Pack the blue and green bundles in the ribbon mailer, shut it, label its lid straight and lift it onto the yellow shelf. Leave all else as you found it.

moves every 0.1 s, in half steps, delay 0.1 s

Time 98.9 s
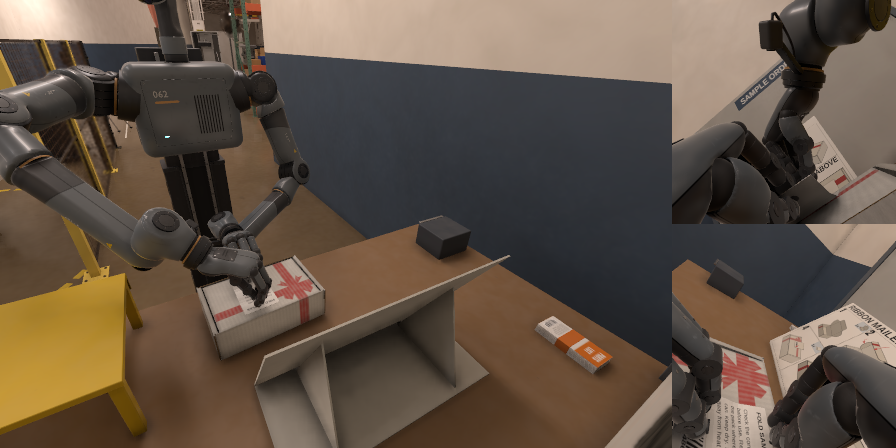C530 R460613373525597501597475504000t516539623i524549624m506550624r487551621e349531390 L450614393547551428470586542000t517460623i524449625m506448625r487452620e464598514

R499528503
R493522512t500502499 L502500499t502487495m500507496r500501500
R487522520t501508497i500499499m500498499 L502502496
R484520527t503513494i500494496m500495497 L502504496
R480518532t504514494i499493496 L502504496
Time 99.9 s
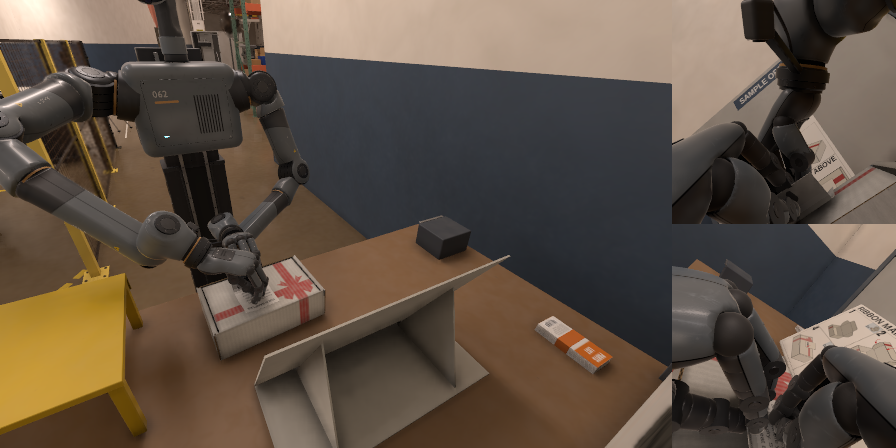C530 R455618381527596500596473503000t515546620i524552625m506552625r487551621e343537391 L450615392547552428470586542000t517461623i524449625m506449624r487452621e464597513

Ri499489495
Lt502489496i499507497m500504498r500502499
L504498500t501496499i500502499m500501499r500501500
Rt504513496i499488496 L504494500t500501500i500499500m500499500r500499500
L502492499t500501500i500498500m500499500r500498500
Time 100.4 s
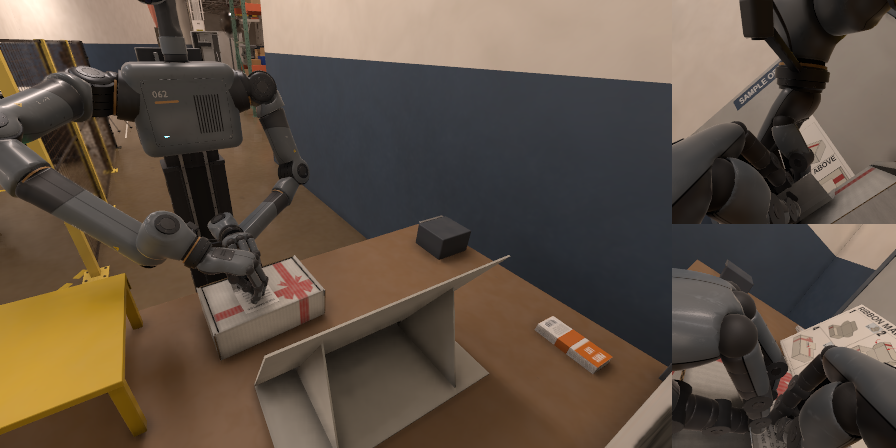C530 R455618381527596500596473504000t515546620i524552624m506553625r487551621e343537391 L450615392547552428470586542000t517462623i524449625m506449624r487452621e464597513

Ri499488495 L498494504t499501500i500498500m500498500r500497500
L491496515t499501499i500497500m500497500r500497500
L484496527t500502499i501493500m500493500r499493500
L478494533t500504498i501490500m500491500r499490500
L477492538499500503500
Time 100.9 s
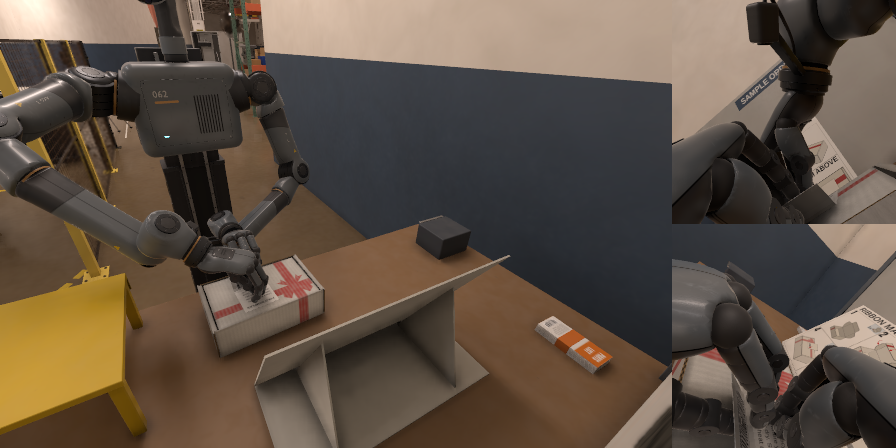C530 R455618382527596501596473504000t515547621i524552625m506553625r487551621e343536391 L449614395547552428470586542010t516471625i524445624m506444624r487448621e464598515

L487484546499500510500r499492500
R495516496 L500476552499498520500m500498500e509498551
R488516508 L518466562500494533500t500495498e510496563
R480516517 L531462563500492545500t501493498
R476520522 L540468548501490549500t500492498
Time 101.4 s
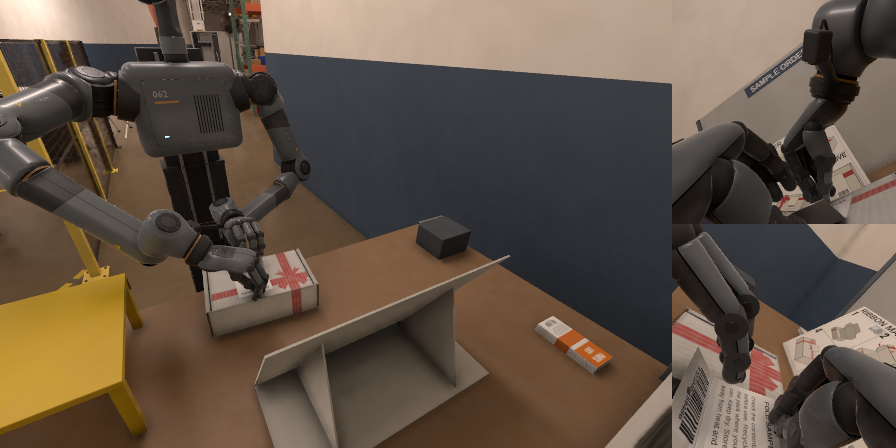C530 R455617384527596501596473504000t516548621i524553625m506553625r487551621e342536391 L448610407540558429456580540024t518478624i525437625m506437624r486437621e465598527

R477520524 L539478527499490550500t500491498
R476522522 L538488511498490549500t499490498
R478520528 L538498504501490549500t499496499i500502499r500504500
R477520534 L537498502501490549500t500498500i500503499m500501500r500505500e491500513
R475520535 L537498502500490548500t500498500i500504499r500499500e495500510
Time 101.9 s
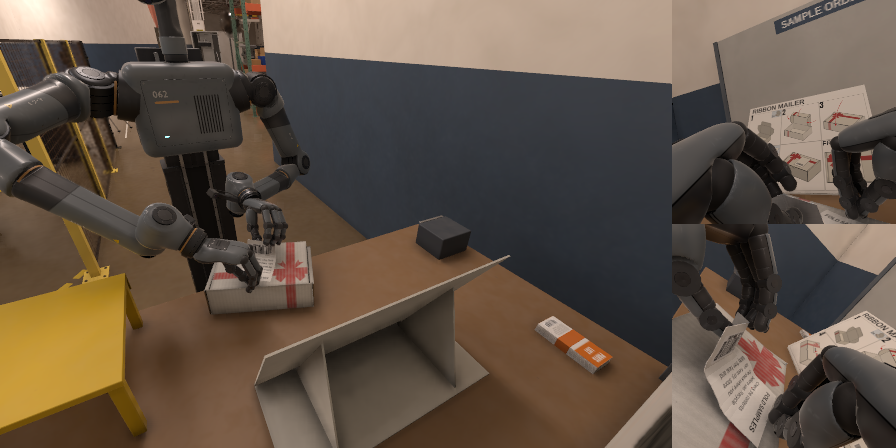C530 R450617390527596501596473503000t515548621i524553625m506553625r487551621e336537391 L458606414516571431421551534015t517469622i525437624m506437624r486437621e462597538

R477518534 L539500501500490548500i500502500r500500501e491502508
R479518530 L539498501501490549500i500501500m500501500r500497500e492504505
R485518521 L537498502501490549500t500498500i500501500m500502500e495502503
L537500502500490548500t501496500
L539500501500490548500t501495499i500502499m500502499
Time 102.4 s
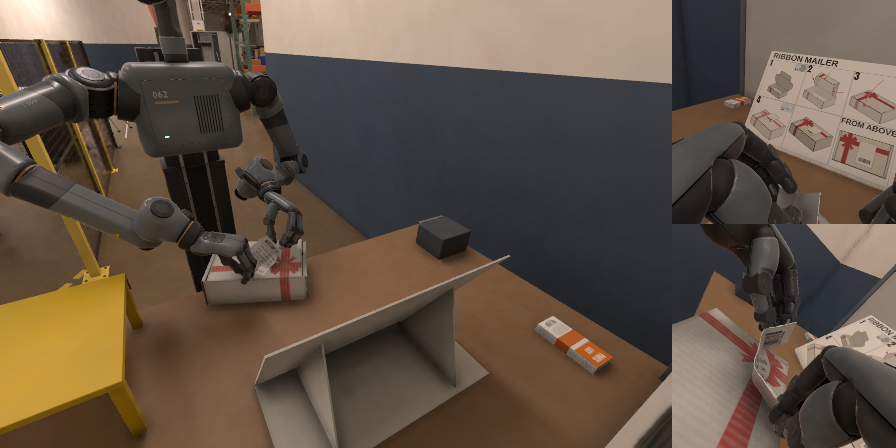C530 R446618397527596500596473504000t515548621i524553625m506554625r487551621e331538392 L467605415488571431404509526011t517467622i525441624m506438624r486437621e461597540

L537500502500492548500
L537500502500492548500t500501500i500499500m500499500
L537502502500490548500t499503501i500497501e507500493
L536500501500490548500t499504501e509500492
L534500502501492547500e505500490
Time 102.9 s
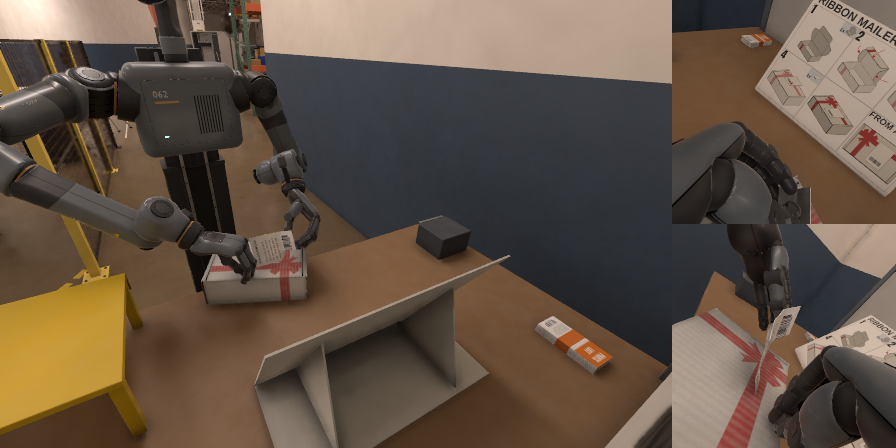C530 R446618397527596500596473504000t515548621i524553625m506554625r487551621e331538392 L477605415464559428408465518008t518464621i525441623m506439624r486437621e461598540

L527502502502494539500t500503501i500499500m500499500e503500491
L520502501500494529500e503500493
L512502500500496514500
hold
Lt500498499
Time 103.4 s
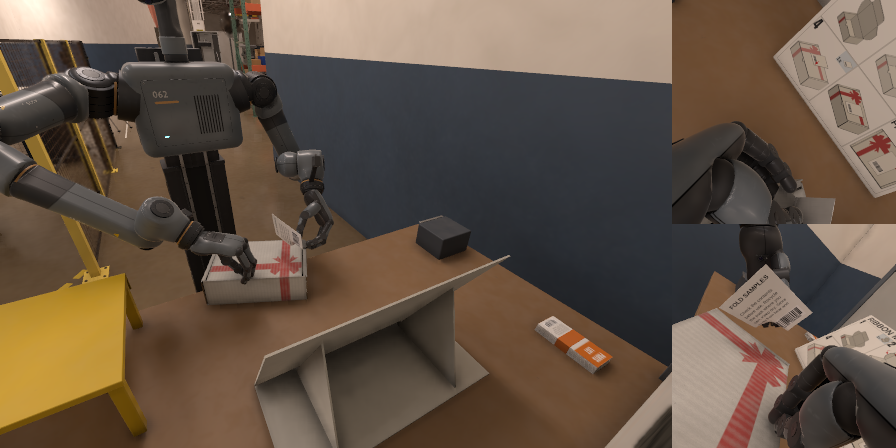C530 R446618397527596500596473504000t515548621i524553625m506554625r487551621e331538392 L483605416452545425423438513013t517468623i525439624m506438624r486437621e462598538

L500500500i500501500m500501500
R494516506 L502496499t500497499
R496498505501500502500 L511474495t500496500i500502500
R497478507 L521446491t500496500m500501500
R497454514496496500500 L532422491498494501500t500498500
